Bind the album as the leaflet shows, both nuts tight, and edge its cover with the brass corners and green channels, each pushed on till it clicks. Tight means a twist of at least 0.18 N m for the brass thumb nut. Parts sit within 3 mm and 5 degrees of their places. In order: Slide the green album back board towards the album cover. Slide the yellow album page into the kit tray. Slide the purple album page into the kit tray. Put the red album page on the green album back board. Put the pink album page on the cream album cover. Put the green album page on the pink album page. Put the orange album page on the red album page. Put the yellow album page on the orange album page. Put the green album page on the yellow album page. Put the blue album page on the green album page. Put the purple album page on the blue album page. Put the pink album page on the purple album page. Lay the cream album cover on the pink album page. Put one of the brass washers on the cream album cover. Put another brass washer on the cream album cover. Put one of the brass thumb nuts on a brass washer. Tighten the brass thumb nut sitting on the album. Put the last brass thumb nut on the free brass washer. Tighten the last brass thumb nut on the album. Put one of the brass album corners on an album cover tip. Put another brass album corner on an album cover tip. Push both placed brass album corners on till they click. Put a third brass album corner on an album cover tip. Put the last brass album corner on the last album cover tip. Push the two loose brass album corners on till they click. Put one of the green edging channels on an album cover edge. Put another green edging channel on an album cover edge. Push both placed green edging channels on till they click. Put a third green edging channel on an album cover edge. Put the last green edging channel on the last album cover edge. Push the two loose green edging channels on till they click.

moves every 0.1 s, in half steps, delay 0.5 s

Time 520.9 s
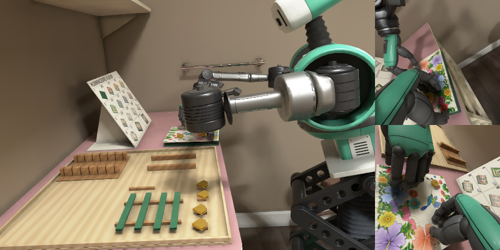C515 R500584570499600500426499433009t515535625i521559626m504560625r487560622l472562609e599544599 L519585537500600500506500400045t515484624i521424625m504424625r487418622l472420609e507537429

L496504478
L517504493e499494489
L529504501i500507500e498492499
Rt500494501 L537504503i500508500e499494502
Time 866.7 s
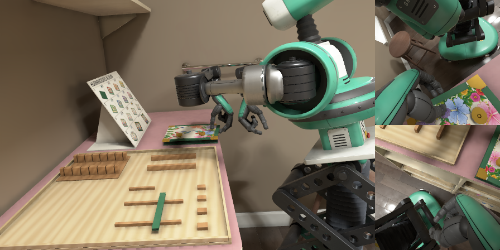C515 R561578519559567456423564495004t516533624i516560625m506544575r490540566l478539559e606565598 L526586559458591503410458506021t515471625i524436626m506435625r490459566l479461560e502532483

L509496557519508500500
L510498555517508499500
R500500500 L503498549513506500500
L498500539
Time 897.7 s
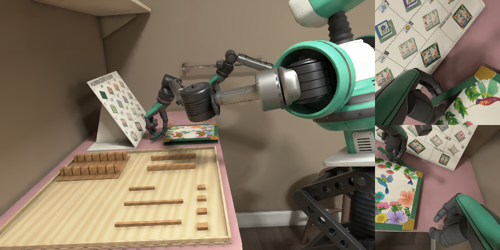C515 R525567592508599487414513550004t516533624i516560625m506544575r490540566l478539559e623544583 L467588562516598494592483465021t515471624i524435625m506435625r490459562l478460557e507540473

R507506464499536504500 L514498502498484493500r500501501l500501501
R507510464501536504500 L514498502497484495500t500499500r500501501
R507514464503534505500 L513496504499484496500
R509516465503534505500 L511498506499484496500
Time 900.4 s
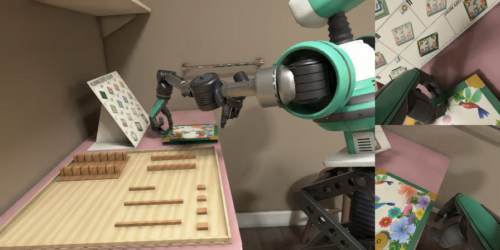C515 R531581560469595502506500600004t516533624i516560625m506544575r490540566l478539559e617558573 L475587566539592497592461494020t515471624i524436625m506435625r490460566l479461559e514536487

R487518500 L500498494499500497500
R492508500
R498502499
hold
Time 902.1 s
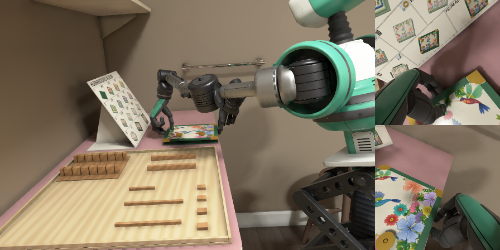C515 R527588560469595503507499600004t514533624i516561625m506544575r490540566l478539559e615557572 L476586565540592497591460494023t515471624i524433626m506433625r490460566l479461559e513537485

R494498500 L512502502m500506498
R492498500i500501501 L513502500i499506499
R489498501 L515502500m500507497
Rt503499500 Li499508498m500508497
Rt504499500 Li499509498m499509497
Ri500499500 Li499510497m499510497
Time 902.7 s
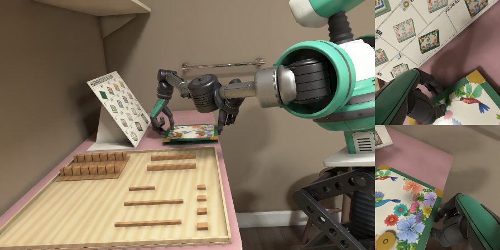C515 R527588560469595503507500600004t514533625i515561625m506544575r490540566l478539559e615557572 L476586565540592497592460495023t515471624i524433626m507432626r490460566l479461559e513537485

Rt505500500 Li498511497m499511497
Ri500499499
R490498499 L516502503i498511497m499512497
R487498500t505500499 L518502502i499512497
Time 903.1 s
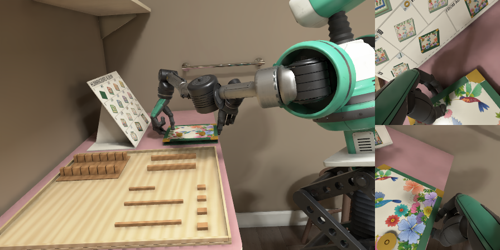C515 R526588560470595503508499600004t513533625i515561626m506544575r490540566l478539559e614557572 L476586564540592497592460495024t515471624i524432626m507432626r490460566l479461559e512537484

Rt506500500 L518502502m499513496
R488496498 Li499513497
Rt505500500 Li498514496m500515495
Rt503505499i501494499m500500499r500500499l501500499 Li498515496
R490496499t503509498i502490497m500500497r500500497l501500497 Lm499516494
R499496497t503510498i502489497 L513504506i497516496m499516494
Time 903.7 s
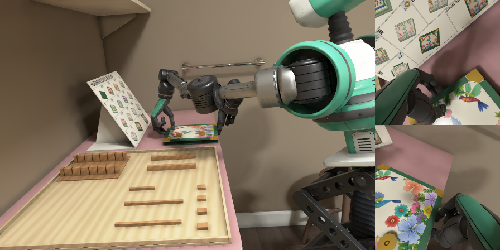C515 R526588560470595503508499600004t513533624i515561625m506544575r490540566l478539559e614557572 L477586564539592497592461495024t515471624i524432626m506431626r490460566l479461559e512537484

R508494496t503507498i501491497m500500497r500500497 L508506507502502494500i497516496m499517494
R514494496t503502500i501495499m500500497r500500497l500500498e509496511 L504504508502504494500i497515496
R516496497t501498501i500499500m500500497l500500498e510490514 L500502506
Rt501496501i500502500m500500497r500501498l500501498 L501500504i499507497m499508496
R503496499 L502498501501500498500i500502499m499503498
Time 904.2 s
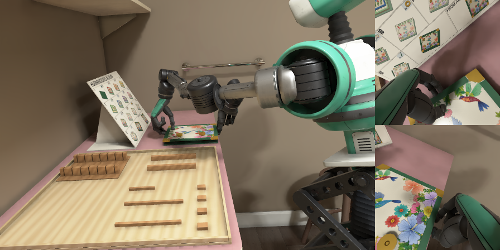C515 R526588560470595503508499600000t513538623i516558625m506544572r490540563l479539557e614557572 L476586564539592497592461495021t515471624i524434626m506434625r490460566l479461559e512537484

Rt500497501i499503501r499501500 Li501499500m499500499
Rt500497501m500500501r499500502l500500501 L502496501i501497501m500498500
R502498501m500500502l500499502 Li501496501m500497501
Ri500502500m500500503r500500502l500499502 Li501495501m501496502
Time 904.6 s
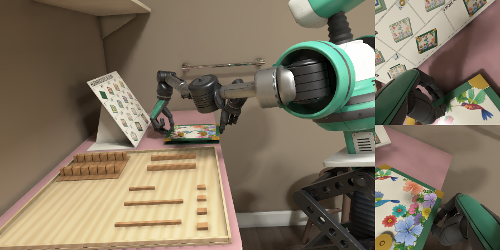C515 R529588560469595503507499600000t515539623i516555624m506544569r491540561l479540555e616556574 L476587565542591497591458493010t515471624i522446623m506445622r490460566l479461559e513537486

R497500501t500499500r500500502l500499502 L503500499i501494501m501494502
R496500501t500498500i500503500m500499504r500500504l501499503 L504500499i501495501m501494502
R494498500r500500502 L504500499i500496501
Rt500498501i499503501m500500502r500500502 L504498499i500498501
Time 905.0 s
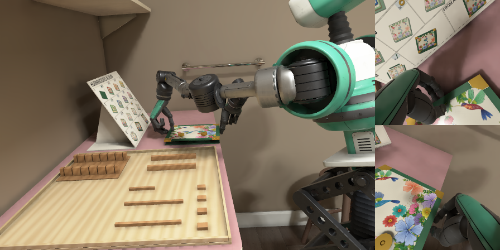C515 R529587560469595503507499600000t515535624i516558625m506544569r490540562l478540555e616556574 L476587565542591497590458493013t515471624i523443623m506443622r490460566l479461559e514537486

Rm500500501r500500501
hold
Rt501499500m500500501
Lm499500500
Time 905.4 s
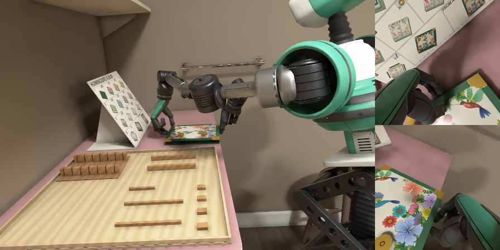C515 R529588560469595503507499600002t515534624i516560625m506543573r490540565l479539559e616556574 L477587566542591497590458493019t515471624i524436625m507436625r490460566l479461559e513537486

R496498501 L501502498
R496498501498500499500
Rt501499500
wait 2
R496498499 L503498499i500501500
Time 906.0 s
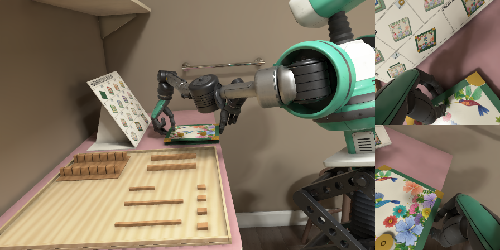C515 R528587560469595503507499600004t515533624i515561625m506543574r490540566l479539559e616556574 L477587565542591497590458493021t515471624i524435625m506435625r490460566l479461559e513537486

R494496500 L503496499m501501500
R494496500t502499500 L504496499
R494496500 L508498500
L508498500i499503499m500503500
Rt503499501 Li499504499
Li499505499m499505499
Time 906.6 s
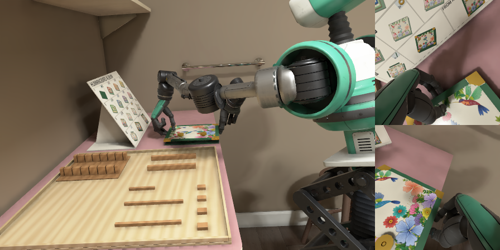C515 R528587560469595502507500600004t514533624i515561626m506543574r490540566l479539559e615556573 L477587565542591497590458493021t515471624i524435626m506434625r490460566l479461559e513537485

Li499506498m499506498
Lm499507498
Ri500499500 Li499507498m500507498 B505499500
Lm500508498 B512497500
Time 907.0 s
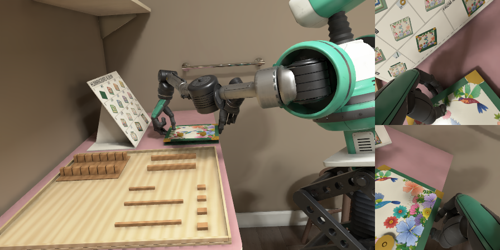C515 R528587560470595502507500600004t514533624i515562626m506543575r490540566l479539559e615556573 L477587565542591497591458494024t515471624i524432626m507432626r490460566l479461559e513537485

Rt504499500 Li499507498 B520495500
Li499508499m500508497 B525494500
Lm499508497 B526493500
Lm499508497 B524494500
Rt505500501 Li500508498m499508497 B519495500
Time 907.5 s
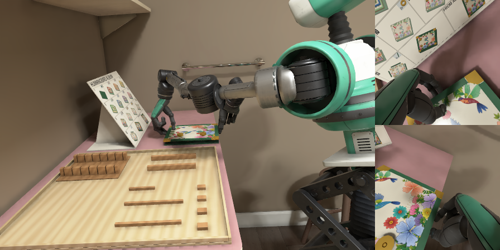C515 R527587561470595502507500600004t514533625i515561626m506543575r490540566l479539559e615556574 L477586565542591497591458494023t515471624i524433625m506433626r490460566l479461559e512538485

B511497500
hold
Li499507498m500507498
Rt505501500
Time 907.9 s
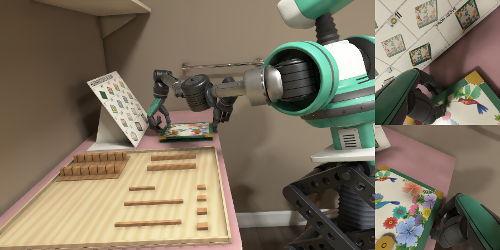C515 R521587572470595502507501600005t514532624i515561626m506543575r490540566l479539559e609556585 L471587577542591497591458494021t515471624i523434626m506434625r490460566l479461559e506537496

hold
Rt505500499
Ri500500499 Lm500508497
hold
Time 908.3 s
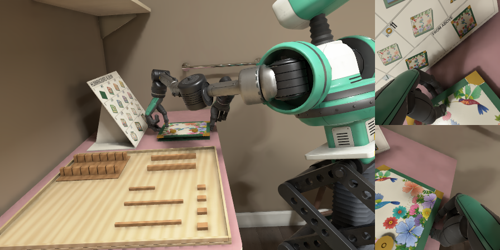C515 R520587574470595502507500600004t514532625i515561626m506543575r490540566l479539559e608556588 L469587579542591497591458494021t515471624i524435626m506435625r490460566l479461559e505537499

Li498508498
Rt506501500
hold
R498496499 L508498502t500502500i499506498m500507498
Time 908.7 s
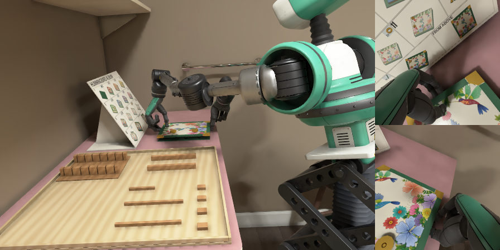C515 R520587574470595502507500600004t514532624i515561625m506543575r490540566l479539559e608556588 L469587579542591497591458494021t515471624i524435626m506435625r490460566l479461559e505537499

R503496499i500500501e501492504 L501498503
R507498498e503486509 L497496503t500501500
R509498499e503486509 L493494502m500505498
R509498499e504490508 L493494502i500503499m500503498
Li500500499m500501499
Rt500501501 Li501495501m500496501
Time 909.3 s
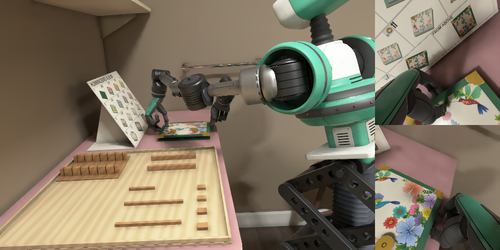C515 R520587574470595502507500600004t515533624i515561625m506543575r490540566l479539559e608555588 L469587579542591497591458494021t515472624i523435625m507435625r490460566l479461559e505537499

Rt499500501 Li501494502m500494502
Rt498500501
Rt497500500 Lm500497501
R503496499t497499499i500501499 L500496500t500502500i500497500m500496500
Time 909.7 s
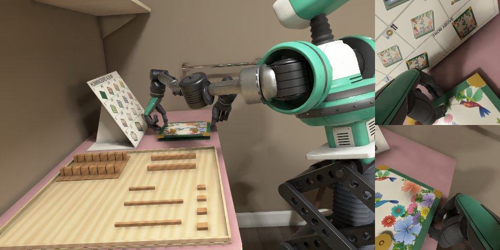C515 R522587574469595502507500600004t519533624i516561626m506543575r490540566l479539559e609553589 L468587579542591497590457493017t515472624i523440624m507440623r490460566l479461559e506536501

R509488499t497493499i499507499 L498478499t500508500i500492500m500491500
R517476499t498487500i499512500 L498456499t500513500i500487500m500487500
R515460498t499483500i499517500 L502438494t500517500i500483500m500484500
R512450502t500482500i500518500e498466514 L507430483t500513500m500488500
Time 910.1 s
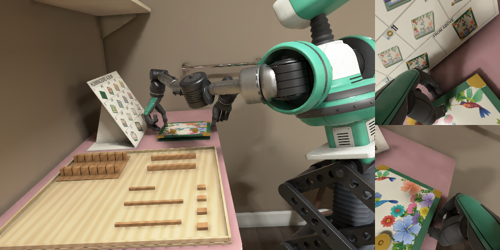C515 R522587574469595502507500600004t518533625i516561626m506543575r490540566l479539559e609553590 L468586579542591497590458493022t515472624i524435625m507435625r490460566l479461559e506536501

R517446507t500486500i500513500e505446525 L509436457
R526448517e518436531 L511448430
R535452522e530436532 L514454416
R542456526e538436533 L517458413
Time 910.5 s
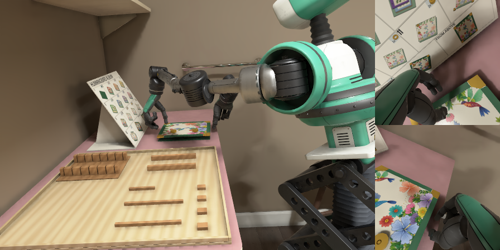C515 R524583574469595502507500600017t515524625i515569625m506543575r490540566l479539559e610552591 L468581579542591497590458493042t515481624i524424626m507424625r490460566l479461559e506533501

R543460528e543436530 L517460413
R543460530e545434525 L514462414
R543458530e550434522 L514460414e484476417
R542462528e549440518 L515464419e488462417
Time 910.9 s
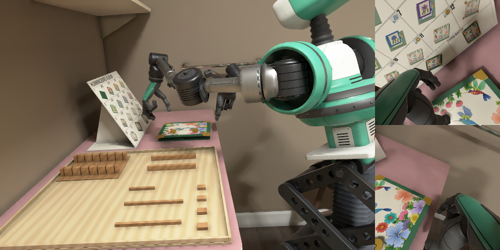C515 R528573576469595502507500600040t515508625i515585625m506543575r490540566l479539559e613540597 L469568569542591498591458493062t515492624i524415625m507415625r490460566l479461559e498533486

R526474517e531462508 L510476447e495472448
Le499490483
hold
hold
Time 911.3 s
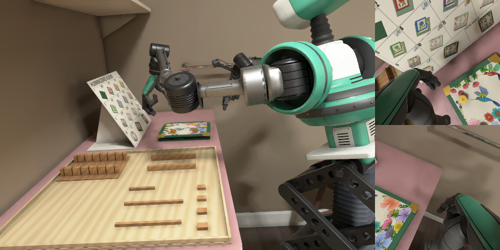C515 R536565581469595502507500600041t515508625i515585625m506543575r490540566l479539559e621529601 L472560553542591498591458493062t515492624i524415625m507415625r490460566l479461559e494533473

hold
hold
hold
L501498498
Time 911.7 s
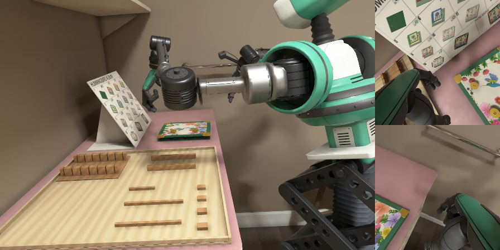C515 R542560585469595502507500600041t515508625i515585625m506543575r490540566l479539559e628521604 L474555542542591498590458493062t515492624i524415625m507415625r490460566l479461559e493528461

hold
hold
hold
hold
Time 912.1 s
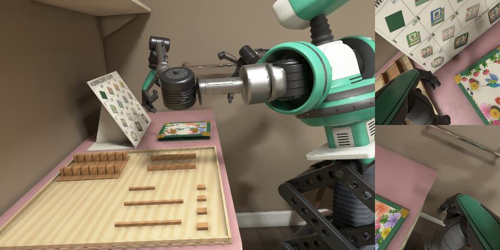C515 R542560585469595502507500600041t515508625i515585625m506543575r490540566l479539559e627521604 L474555542542591498590458493062t515492624i524415625m507415625r490460566l479461559e493528462

hold
hold
hold
hold
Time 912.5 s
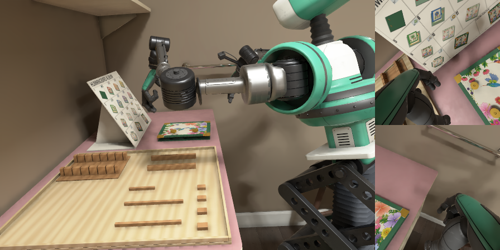C515 R542560585469595502507500600041t515508625i515585625m506543575r490540566l479539559e627521604 L474555542542591497590458493062t515492624i524415625m507415625r490460566l479461559e493528461

hold
hold
hold
hold
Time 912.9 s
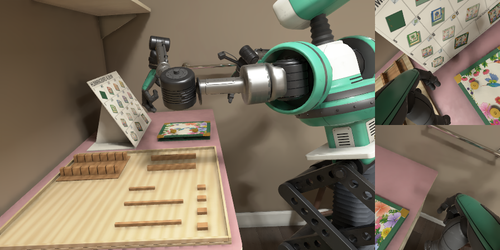C515 R542560585469595502507500600041t515508625i515585625m506543575r490540566l479539559e627521604 L474555542542591497590458493062t515492624i524415625m507415625r490460566l479461559e493528461

done
